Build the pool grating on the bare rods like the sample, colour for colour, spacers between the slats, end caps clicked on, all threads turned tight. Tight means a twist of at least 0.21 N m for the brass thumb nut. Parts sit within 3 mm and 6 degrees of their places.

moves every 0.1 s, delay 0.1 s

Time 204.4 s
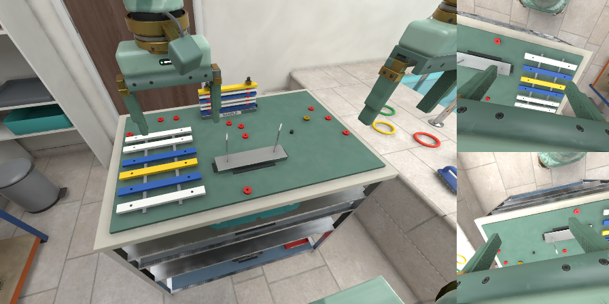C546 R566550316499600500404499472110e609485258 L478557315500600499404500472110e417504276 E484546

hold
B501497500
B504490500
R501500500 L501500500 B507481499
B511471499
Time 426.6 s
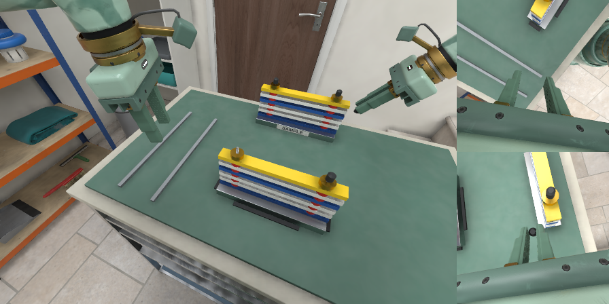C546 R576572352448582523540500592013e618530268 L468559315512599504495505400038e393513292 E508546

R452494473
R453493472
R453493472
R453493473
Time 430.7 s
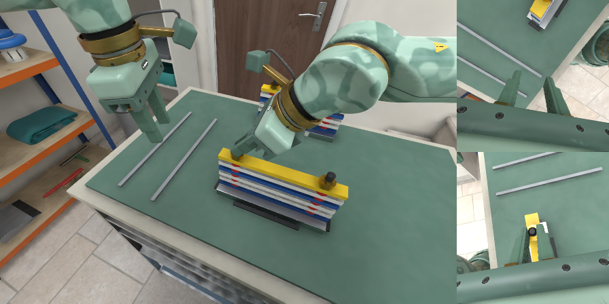C546 R502570316446581524540499592013e600521281 L468560315512599504495505400038e393513292 E508546

R500505499
R500503499
R500500499
R500498499
hold
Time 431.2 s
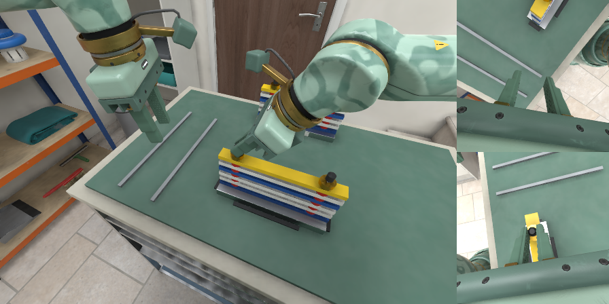C546 R502570315447582523540500592013e600521281 L468559315512599504495505400038e393513291 E508546

hold
R500498499500500500517
hold
hold
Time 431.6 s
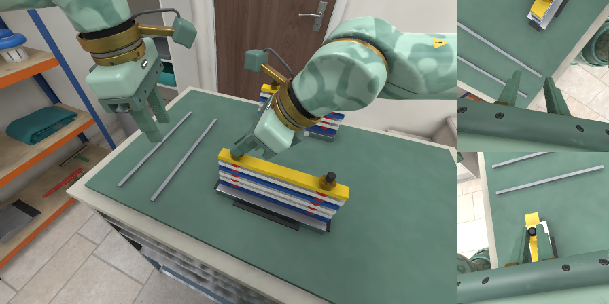C546 R502570315447582523540500592020e600520281 L468559315512599504495505400038e393513291 E508546

hold
hold
hold
R502497499
R504492498
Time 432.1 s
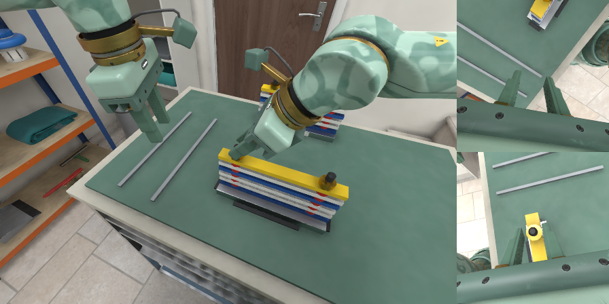C546 R502570315447582523540500592030e600520281 L468559315512599504495505400038e393513291 E508546

R511488495
R523485491500501500500
R536486490499504499500e528493474
R545491494498509498500e531496470
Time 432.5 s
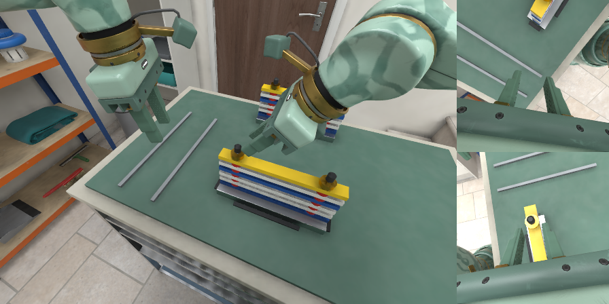C546 R510564313448582524542500591030e605519276 L468559315512599504495505400038e393513291 E508546

R550495497496512498500e530500468
R552496499496514498500e528500466
R553496499496514497500
R553497499496514497500
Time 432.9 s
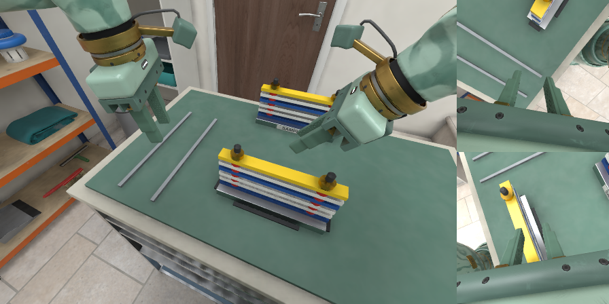C546 R531562312455584529558503582030e618518262 L468559315512599504495505400038e393513291 E508546

R553497499496515497500
R553497499496515497500
R553497499496514497500
R553496499496514497500
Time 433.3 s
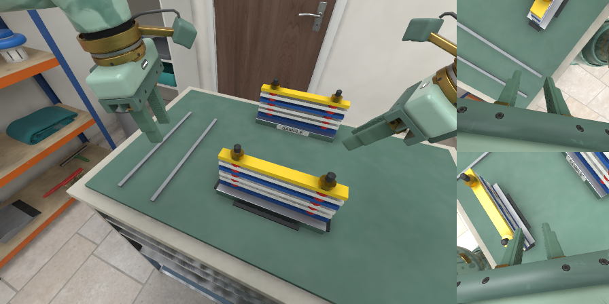C546 R554561312464588532574505567030e627521248 L468559315512599504495505400038e393513292 E508546

R551496499496514497500
R546497499496513497500
R536498499497510498500
R525498499498507499500
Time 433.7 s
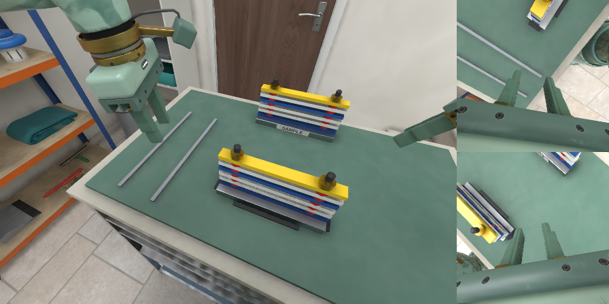C546 R575559311473590533585506552030e632524237 L468559315512599504495505400038e393513292 E508546

R514499499499504499500
hold
R501500500
hold
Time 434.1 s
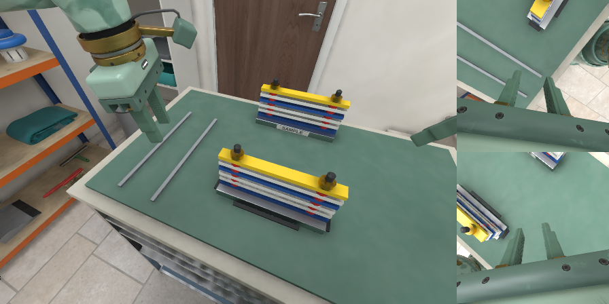C546 R580559311476591533588506548030e633526234 L468559315512599504495505400038e393513292 E508546

hold
hold
hold
hold
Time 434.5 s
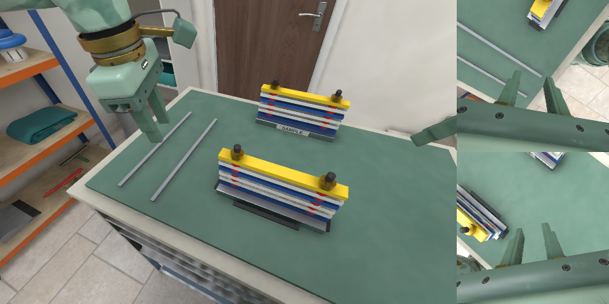C546 R580559311476591533588506548030e633526234 L468559315512599504495505400038e393513292 E508546

hold
hold
hold
hold
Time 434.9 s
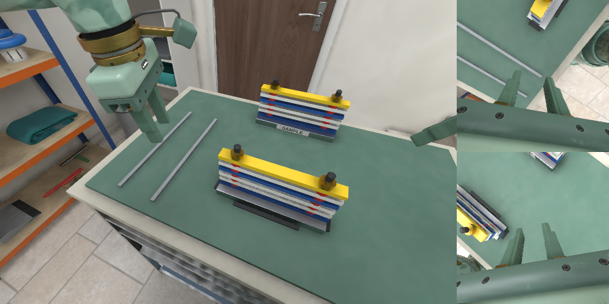C546 R580559311476591533588506548030e633526234 L468559315512599504495505400038e393513292 E508546

done
